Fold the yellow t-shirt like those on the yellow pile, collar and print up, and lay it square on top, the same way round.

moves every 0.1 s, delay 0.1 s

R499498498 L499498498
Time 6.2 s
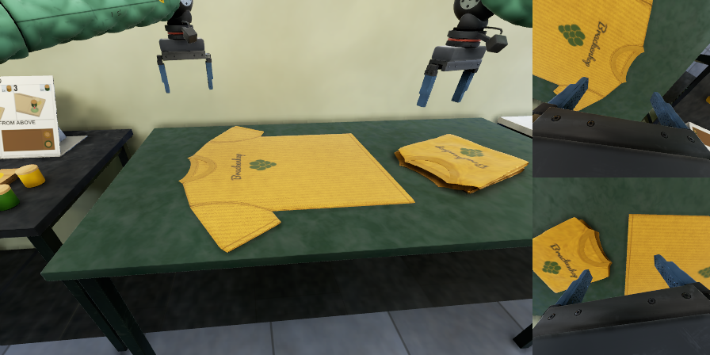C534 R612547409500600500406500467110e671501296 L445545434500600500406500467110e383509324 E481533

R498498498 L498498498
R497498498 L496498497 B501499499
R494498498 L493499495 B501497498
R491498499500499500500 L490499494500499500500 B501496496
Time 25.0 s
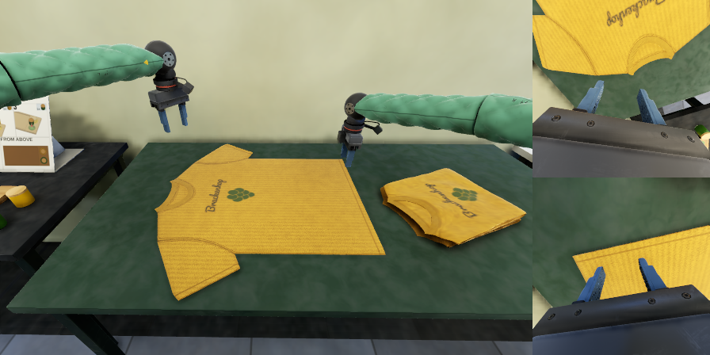C536 R578627451500600500500500400060e638544342 L424589444500600500441500419059e357530335 E500536

R500507499 L501527511500483500500
R500508498e489506508 L500528509500483500500
R500507498e490507507 L500529507501484500500
R500506499 L500530506501484500500e515517514
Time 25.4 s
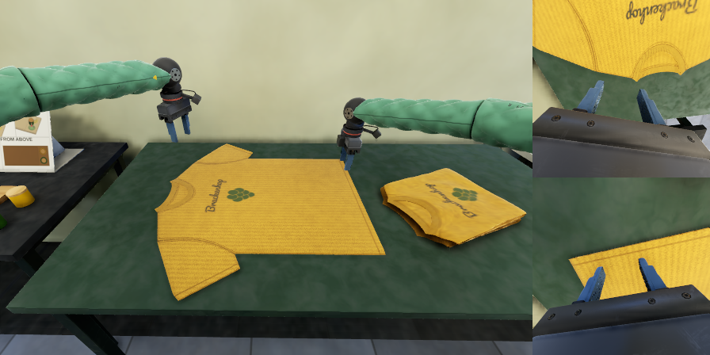C536 R578631451500600500500500400060e638545342 L424601450500600499464499407059e361535339 E500536

R500507499 L499530504500484500500e515515513
R500506499 L500528504500485500500
R500505499 L500527502501487500500
R500504499 L500528500501488500500
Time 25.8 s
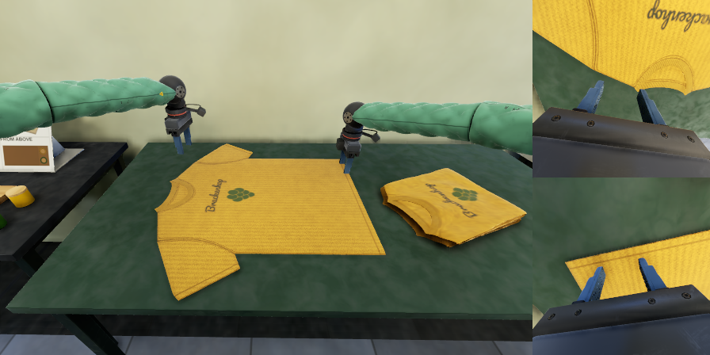C536 R578634451500600500500500400060e638546342 L424614452500600500487500401059e363540341 E500536

R500504499 L500530499500491500500
R500504499 L500532499500496500500
R500504499 L500535499
R499503499 L500533499
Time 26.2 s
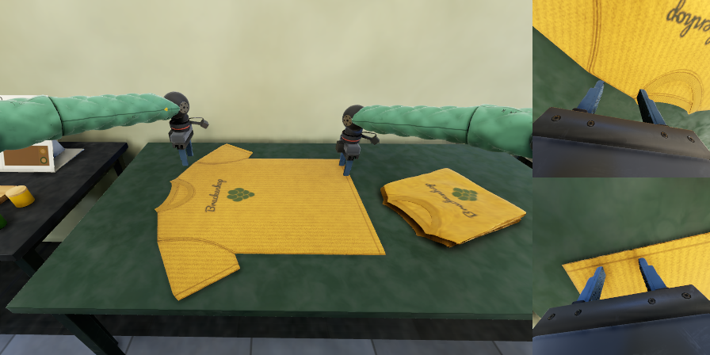C536 R578636451500600500500500400060e638548343 L424628453500600500499500400059e364546342 E500536

L500521499
hold
L500498498
hold
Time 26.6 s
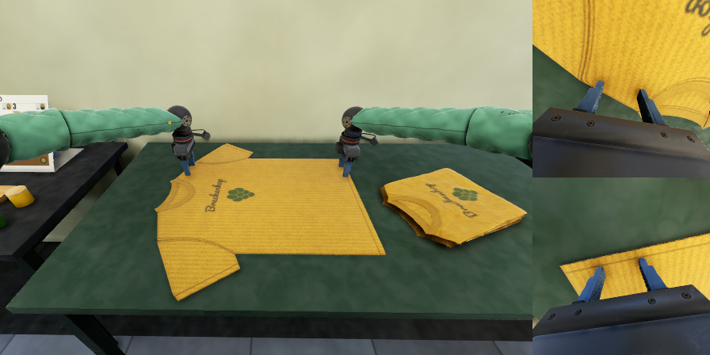C537 R578638451500600500500500400060e638548342 L424638453500600500499500400059e365551343 E500536

hold
R500499499
L500498499
L500497498
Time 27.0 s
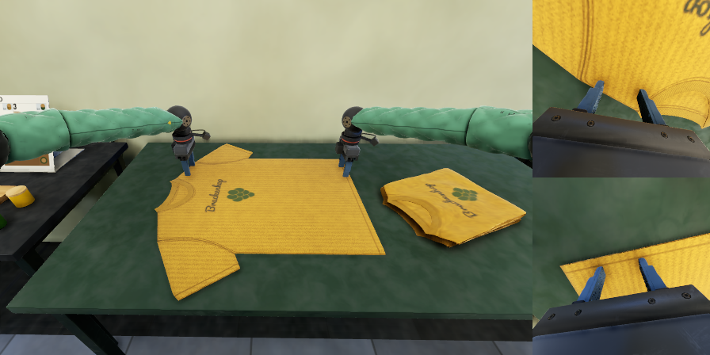C536 R578638451500600500500500400060e637548343 L424638453500600500499500400059e365551343 E500536

hold
hold
hold
hold
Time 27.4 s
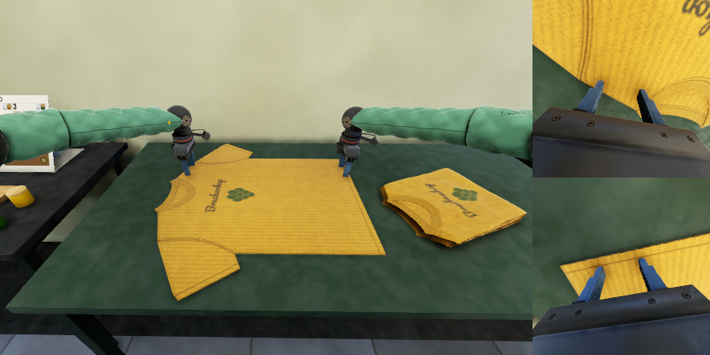C536 R578638451500600500500500400060e637548343 L424637452500600500499500400059e364551343 E500536

R500501499 L500501499
R500504499 L500505499
R500506499 L500506499
R500504499 L500504499
R500502499 L500502499
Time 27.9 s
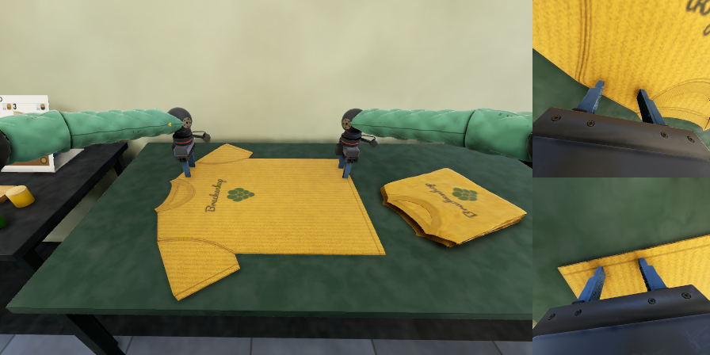C536 R578640451500600500500500400060e637549343 L424639452500600500499500400059e365552343 E500536

L500501499
L500501499
R500501499
L500502499
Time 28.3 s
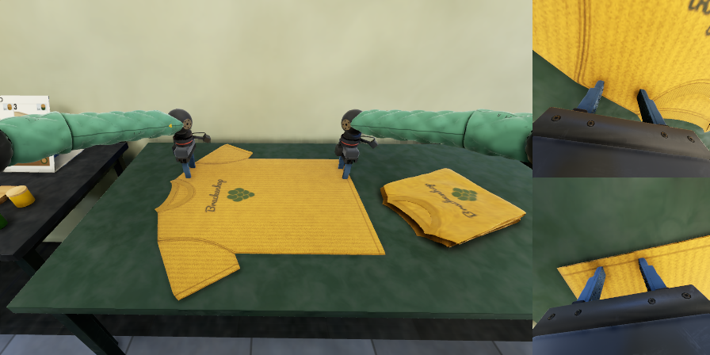C536 R578640452500600500500500400060e637550344 L424640453500600500499500400059e365552344 E500536

hold
R500502499 L500501499
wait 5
R500501499500500500491 L500501499500499500491
hold
R500501499500500500491 L500501499500500500491
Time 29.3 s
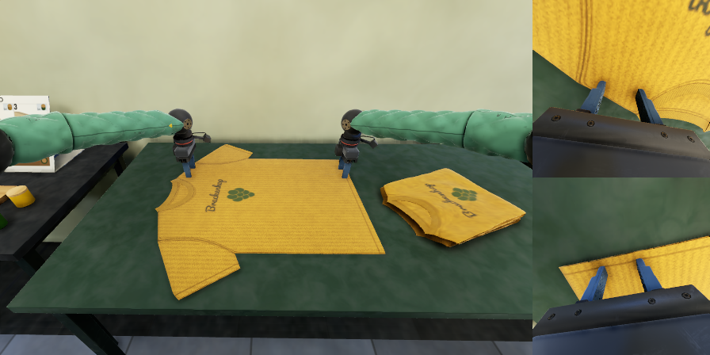C536 R578640452500600500500500400051e637550344 L424640453500600500500500400051e365553344 E500536

hold
R501501498500500500491 L500501499500500500491
hold
R501501499500500500491 L499501499501500500491
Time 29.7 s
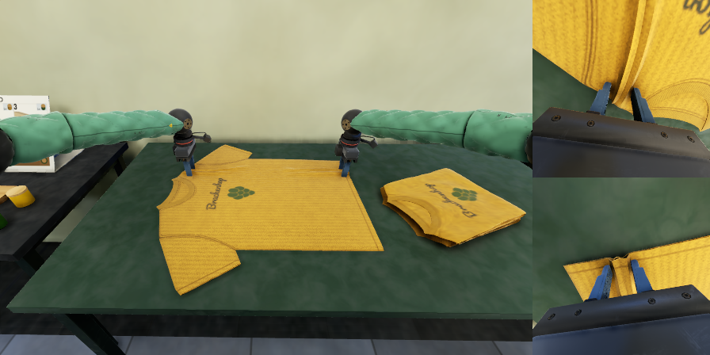C536 R578640452500600500500500400035e637550344 L424640453500600500500500400036e365552344 E500536

hold
R500502499500500500491 L499501499500500500491
hold
R501501498500500499492 L500501499500500500491
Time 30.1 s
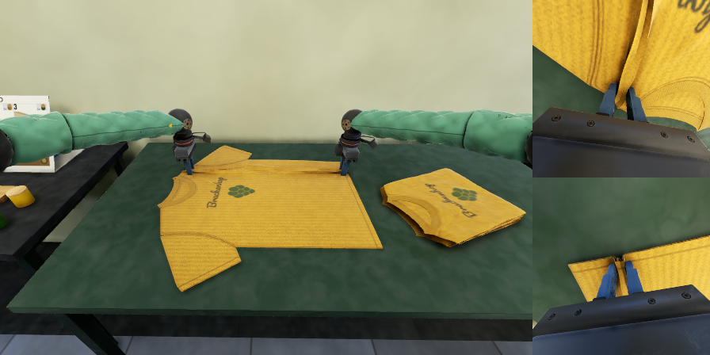C536 R577640452499600500500500400017e637550344 L424640453500600500500500400019e365553344 E500536

hold
R500501499500500500496 L499501499500500500496
hold
R501502499 L499501499500500500497
